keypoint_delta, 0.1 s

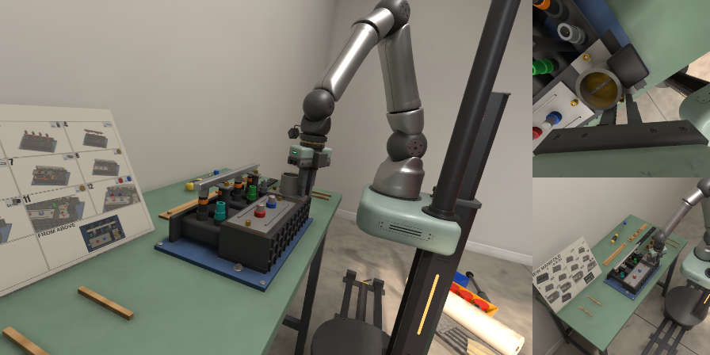R 127 203 668, 0 100 0, 82 0 58, 15. Base. Camera 311, 3 26 97, 99 -12 0

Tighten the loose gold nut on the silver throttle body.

R501500501508500492491500509 B500500500
